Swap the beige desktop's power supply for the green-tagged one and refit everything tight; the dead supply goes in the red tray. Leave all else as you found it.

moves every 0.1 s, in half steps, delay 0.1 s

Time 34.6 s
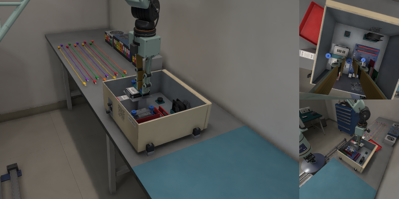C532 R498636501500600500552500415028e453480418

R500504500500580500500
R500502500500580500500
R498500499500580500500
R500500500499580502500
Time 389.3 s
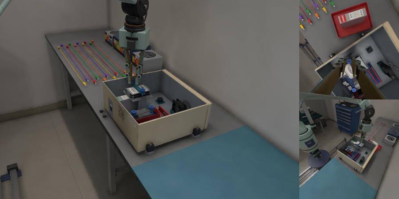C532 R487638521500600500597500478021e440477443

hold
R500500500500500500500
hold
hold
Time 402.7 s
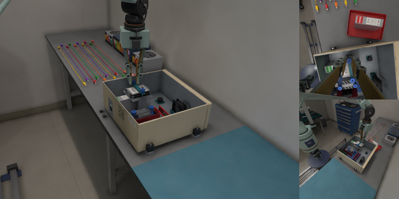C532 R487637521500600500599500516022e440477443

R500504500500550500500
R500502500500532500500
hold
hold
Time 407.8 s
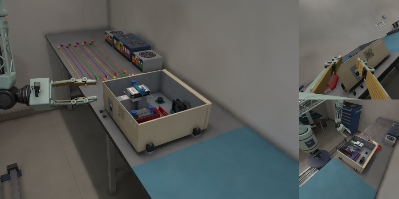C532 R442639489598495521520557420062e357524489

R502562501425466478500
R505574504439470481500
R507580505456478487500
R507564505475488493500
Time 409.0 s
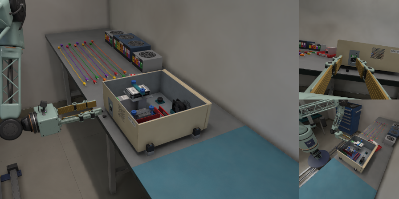C532 R444662490587500549549500413054e367555498

R516548508499500502478
R521552512
R523542512500500500496
R521526512
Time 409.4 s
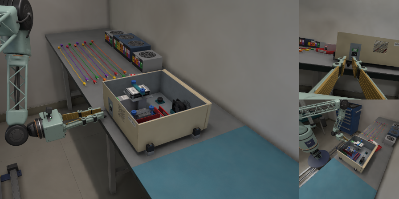C532 R447671492588500548548500412023e371563500

R518512510
R509502505
hold
hold
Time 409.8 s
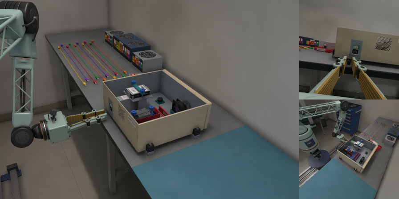C532 R451674494588499548548500412023e376566500

R500500500499498502486
hold
hold
hold
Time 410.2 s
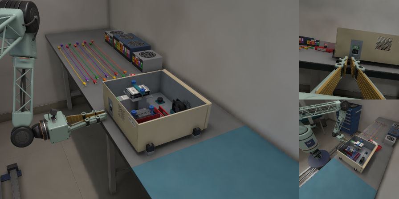C532 R451674494587500549549500413013e377566500

hold
R500500500500500500494
hold
hold
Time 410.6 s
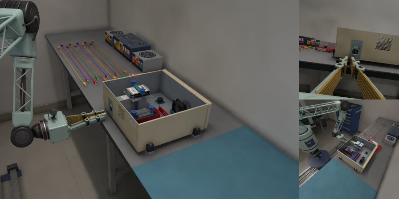C532 R451674494587500549549500413013e377566500

R499488497
R500474494
R507452486
R515434476
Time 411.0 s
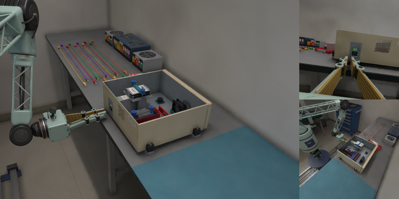C532 R450670493587501550550500413013e377563500

R518424468
R516428467
R512446477
R509466486
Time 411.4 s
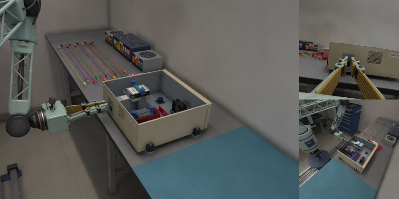C532 R454655487586502550550500413013e382549497

hold
hold
R499500502501502498500
hold
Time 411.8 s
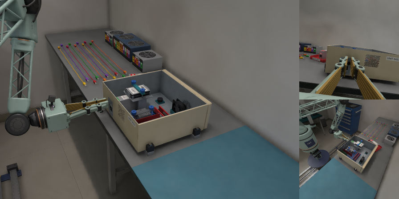C532 R455652486587500549549500413013e383546497

hold
R506502502
R509502503
R511502504
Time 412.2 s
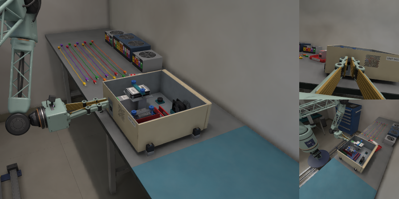C532 R456652486587500548548500413013e384546497

R511500506
R509500505500498500500
R507500505
hold
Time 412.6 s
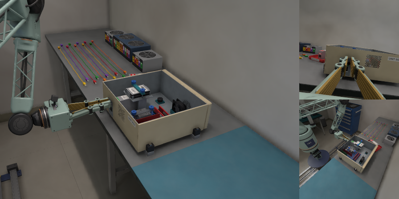C532 R457652487587501549549500413013e386546496

R504498501504500501500
R503500497528500516500
R504500495555500530500
R505502493568502537500
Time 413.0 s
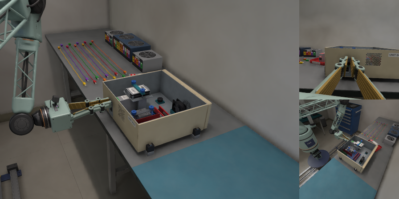C532 R458652487587501549549517414013e388545496

R505502493569502539500
R505502493568500541500
R504504495567500538500
R504504495567502538500
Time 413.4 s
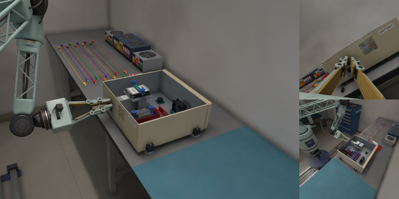C532 R458653486586501550536569437013e389547497

R503506497567504538500
R503506497569502539500
R503506499571500540500
R503506499570500542500
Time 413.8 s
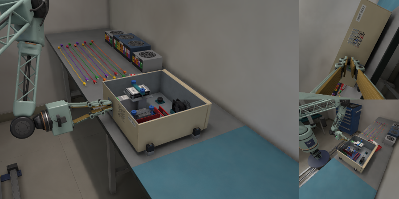C532 R459655485587500550511598482013e390549497

R502506501570502542500
R502506501570502542500
R499506502570500542500
R499506502570500542500
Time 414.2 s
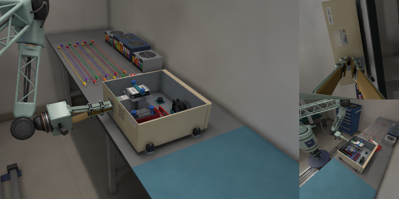C532 R459656485587500549481592534013e389551498

R499504504570502542500
R499504502554500532500
R502500501526498516500
hold
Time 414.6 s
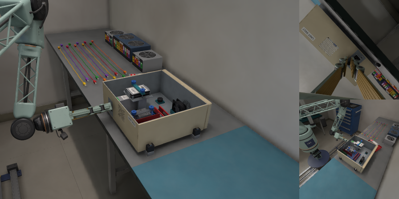C532 R458657486587500550461561569013e389552498

hold
R503496499470502483510
R503494497440500466506
R503492497428500458500
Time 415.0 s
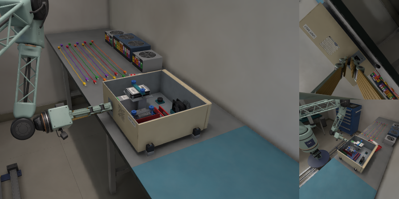C532 R458657486587501549466573560013e389551498

R503492499428500458500
R500492500430500458500
R498494499430500458500
R498494499429500460500
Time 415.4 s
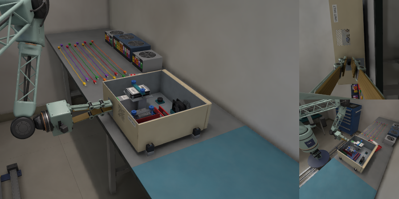C532 R459655485587500549493599512019e390550497

R499494502431500461500
R499494502431500461500
R499496504431500461500
R497496503431500461500
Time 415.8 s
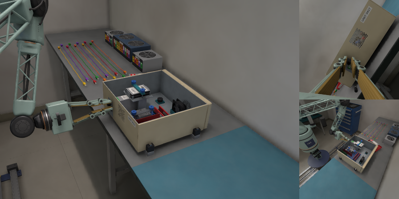C532 R459654486587500549522589460019e389548497

R497498503429500460500
R497498503429500460500
R499498504431498461500
R498498506431498461500
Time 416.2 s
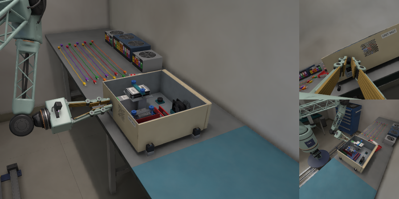C532 R458654486587501549543547423019e388547497

R499500504432500459500
R497500503432500459500
R497502503431500461500
R497502503429500460500
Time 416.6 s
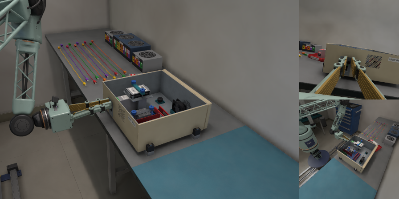C532 R458654487587500549549489413019e387547497

R499502504429500460500
R499502502431500461500
R497502501431498461500
R499504502429498460500
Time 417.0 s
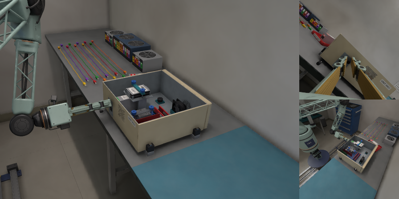C532 R457654488587500549537435434019e386547497

R500504500427500460500
R500504500427500460500
R500502500429500460500
R500502500429500460500
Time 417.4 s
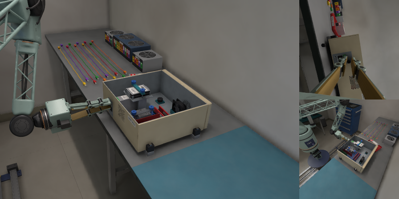C532 R457655488587500549511403480019e386548497

R500502500427500460500
R501502498427500460500
R501502498428500458500
R501502498428498458500
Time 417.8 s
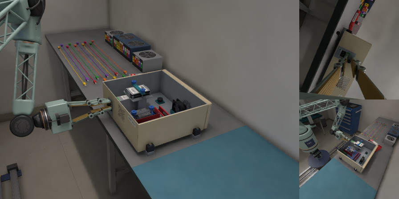C532 R457655488587500549482408533019e386548497

R501500498427500460500
R501498498427500460500
R500500500429500460500
R503500499431500461500
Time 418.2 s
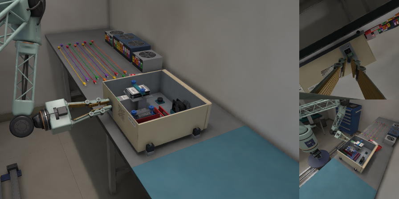C532 R457655487587500549458448574019e387549497

R501498498431500461500
R499498497429500460500
R498500499429500460500
R500500500452500473490
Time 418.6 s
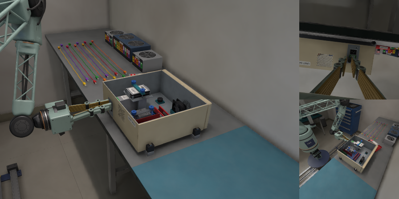C532 R457655487587500549451506587019e387549497

R502500501508500503500
R500500500551500529500
R501500498569500539500
R501500498572500542500
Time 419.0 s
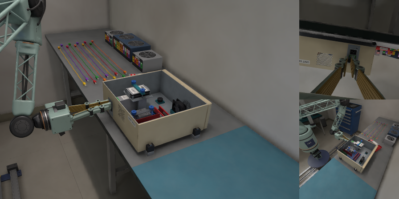C532 R457655487587500549451494587013e387549497

R501500498572500542494
R501500498571500540500
R501500498571500540500
R501500498571500540500
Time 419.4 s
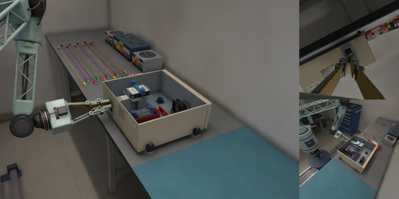C532 R457655487587500549461438568013e387549497

R501498498570500542500
R501500498571502540500
R501500498571502540500
R501500498571500540500
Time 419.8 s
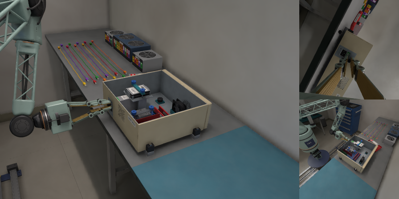C532 R457655487587500549486404525013e387548497

R501498498571500540500
R501498498571502540500
R501500498571502540500
R501498498571500540500
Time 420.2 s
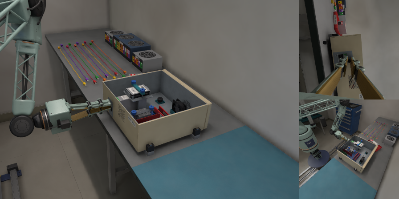C532 R457655487587500549515405473013e387548497

R501498498571500540500
R501498498571502540500
R501498498571502540500
R501498498571500540500
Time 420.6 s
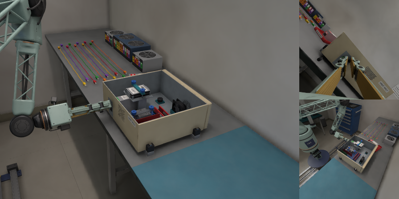C532 R457655487587501549539439431013e387548497

R501498498571500540500
R501498498571502540500
R501498498571502540500
R501498498571502540500
